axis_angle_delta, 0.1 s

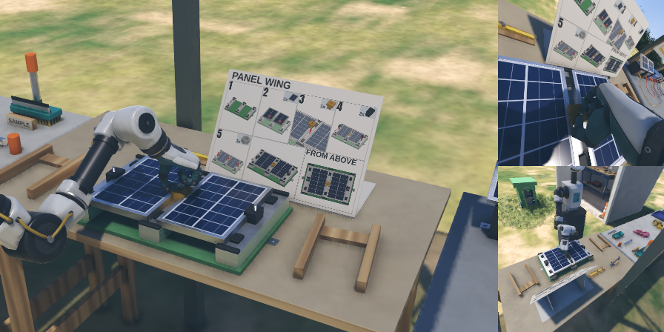R 549 -401 73, -1 0 -100, 80 -60 -1, 9, tips 18 30 106, 18 64 108, 6 43 68, -10 41 61, -22 39 56. Base. Camera -528 -1087 811, 80 38 -47, 44 -90 2

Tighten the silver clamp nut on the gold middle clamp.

position: 0.1 0.0 0.1; rotation: 0.01 -0.01 1.00 30.0; gripper: 0.9; thumb: 0.0 -0.1 0.1; index: 0.0 0.0 0.0; middle: 0.0 0.0 0.5; ring: 0.0 0.0 0.2; little: 0.1 0.0 0.2
base: 0.0 0.0 0.0
